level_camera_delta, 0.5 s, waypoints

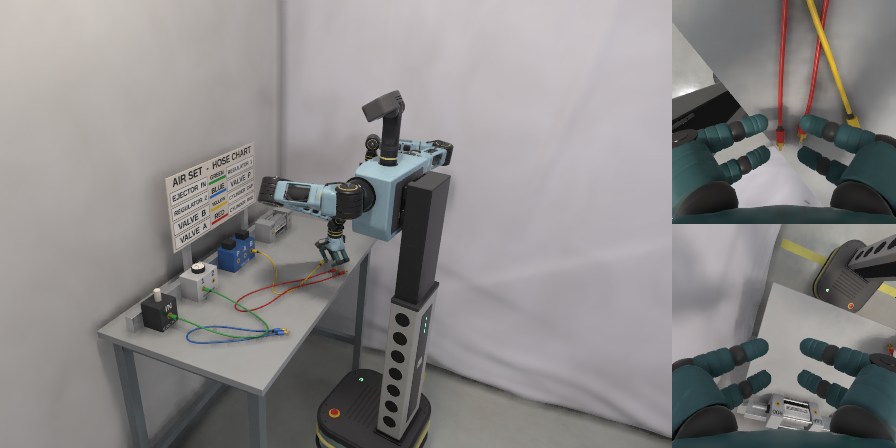R 188 731 2000, 0 100 0, -3 0 -100, 26, tips 19 -21 109, 19 22 109, -19 21 109, -19 -21 109. L 30 917 1593, -1 100 0, -60 0 80, 27, tips 18 21 109, 19 -21 109, -19 -21 109, -19 21 109. Base. Camera 971, 2 42 91, 100 -4 0

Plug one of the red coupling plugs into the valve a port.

R500500500500500500501t500499500i500500500m500500500r500500500 L523562507500499500500t500500500i500500500m500500500r500500500
